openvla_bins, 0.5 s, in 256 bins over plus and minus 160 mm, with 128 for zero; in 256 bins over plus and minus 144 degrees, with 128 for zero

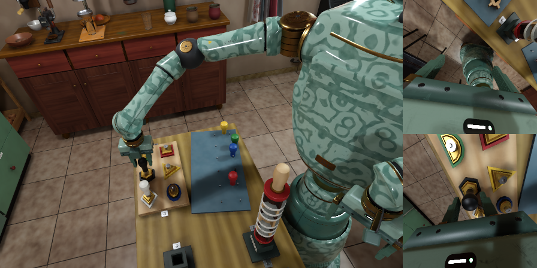R -220 108 918, 6 70 71, 99 -10 2, 46. L 358 233 574, 3 72 69, -63 -52 58, 110. Base. Camera 810, -6 -71 -70

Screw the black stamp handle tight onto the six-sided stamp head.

129 128 128 126 112 113 106 128 128 128 128 128 128 255 128 128 128
